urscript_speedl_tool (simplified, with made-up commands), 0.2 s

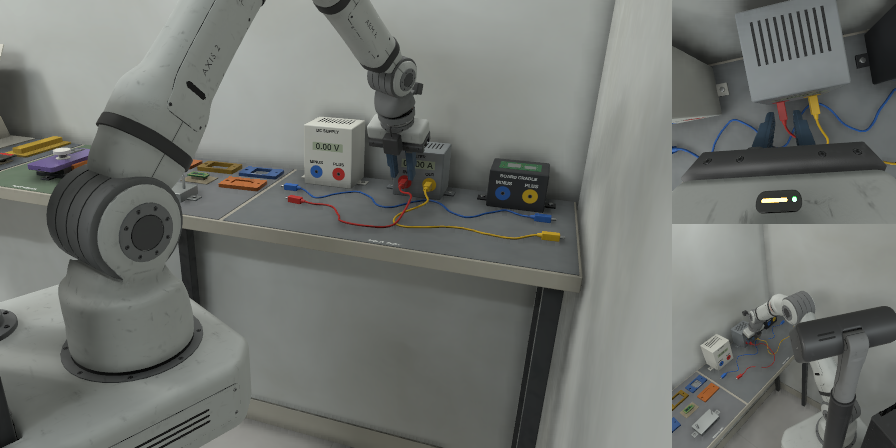R 140 337 1111, 18 91 37, 90 1 -44, 26. Base. Camera 399, 0 38 93, 100 -1 0

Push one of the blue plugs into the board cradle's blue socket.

speedl(in_tool([0.011, 0.038, -0.080, -0.23, -0.11, 0.49]), a=5)
rq_move(195)
set_base([0.000, 0.000, 0.00])
